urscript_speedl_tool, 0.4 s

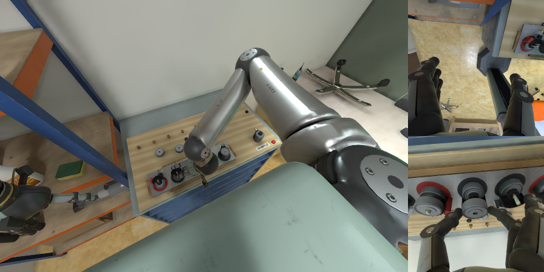R -49 611 271, -25 89 37, -89 -6 -46, 45, tips 0 -33 145, 23 89 139, 0 29 146, -23 94 136. L -408 446 56, 0 100 0, 90 0 43, 126, tips 0 76 145, 23 -74 147, 0 -74 147, -23 -74 147. Base. Camera 1551, 0 81 58, 100 0 0

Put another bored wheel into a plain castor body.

speedl(in_tool([0.014, -0.002, 0.026, 0.00, 0.00, 0.00]), a=5) # right
rq_move(166) # right
set_thumb([0.000, -0.012, 0.002]) # right
set_index([0.000, 0.000, 0.000]) # right
set_middle([0.000, 0.015, 0.005]) # right
set_ring([0.000, 0.000, 0.000]) # right
speedl(in_tool([0.000, 0.000, 0.000, 0.00, 0.00, 0.00]), a=5) # left
rq_move(0) # left
set_thumb([0.000, 0.000, 0.000]) # left
set_index([0.000, 0.000, 0.000]) # left
set_middle([0.000, 0.000, 0.000]) # left
set_ring([0.000, 0.000, 0.000]) # left
set_base([0.000, 0.000, 0.000])
